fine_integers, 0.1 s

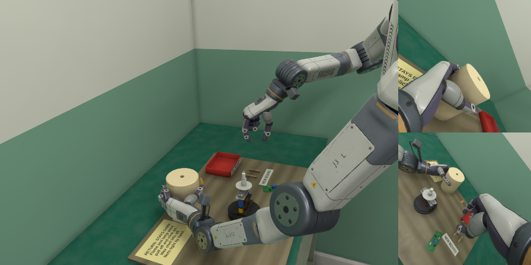R 446 -191 211, 0 1 -100, 91 42 0, 21, tips 16 22 124, 15 71 126, 6 43 74, -10 40 66, -21 39 59. L 628 -10 96, 34 -94 2, -94 -34 0, 96, tips 16 13 122, 21 -105 124, 4 -98 126, -12 -98 122, -28 -105 102. Base. Camera 181 748 696, 40 -81 -43, -91 -42 -6
44589,-19146,21109,-16831,-26469,-63,2053,1570,2196,12432,1526,7149,12556,643,4349,7403,-993,4033,6602,-2142,3885,5950,62777,-981,9561,14441,-10145,14680,9600,1576,1288,12239,2102,-10538,12429,412,-9764,12583,-1236,-9825,12210,-2774,-10512,10164,0,0,0

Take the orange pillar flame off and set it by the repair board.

44573,-19142,21115,-16832,-26471,-62,2091,1557,2207,12432,1554,7217,12562,639,4353,7398,-997,4034,6583,-2066,3898,5900,62695,-866,9560,14459,-10138,14669,9600,1576,1588,12139,2102,-10838,12329,412,-10064,12583,-1236,-10125,12210,-2774,-10812,9964,0,4,-3
